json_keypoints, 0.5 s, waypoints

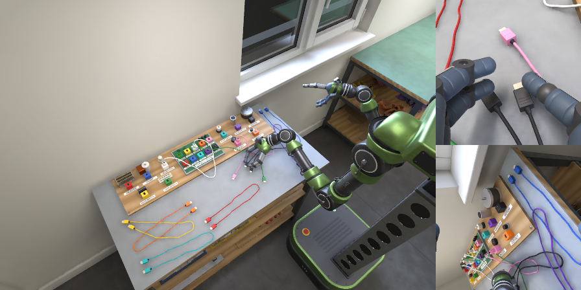R 563 -70 1024, 69 37 -62, -44 -46 -77, 126, tips 0 -75 145, 12 74 146, -12 74 146. L 505 381 841, -11 86 -49, 97 0 -23, 24, tips 0 21 145, 12 -20 147, -12 -20 147. Base. Camera -53 923 1995, 51 -33 -79, -56 -83 -2
{"right": {"points": [479.8, -114.8, 1098.6, 594.7, -36.0, 1080.4, 530.5, -103.8, 968.1], "thumb": [0.0, -75.3, 145.3], "index": [11.5, 73.8, 146.4], "middle": [-11.5, 74.1, 146.4]}, "left": {"points": [518.8, 277.2, 900.2, 526.9, 380.8, 836.2, 483.9, 380.9, 846.2], "thumb": [0.0, 21.3, 145.1], "index": [11.5, -19.8, 146.5], "middle": [-11.5, -20.1, 146.8]}, "base": [0.0, 0.0, 0.000]}

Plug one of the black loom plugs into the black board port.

{"right": {"points": [479.5, -114.7, 1098.8, 594.4, -35.9, 1080.7, 530.2, -103.7, 968.2], "thumb": [0.0, -75.1, 145.1], "index": [11.5, 73.8, 146.5], "middle": [-11.5, 73.6, 146.6]}, "left": {"points": [533.7, 273.1, 891.9, 540.6, 381.4, 836.2, 498.1, 380.6, 846.6], "thumb": [0.0, 20.8, 145.2], "index": [11.5, -19.5, 146.6], "middle": [-11.5, -20.0, 146.2]}, "base": [0.0, 0.3, 0.000]}
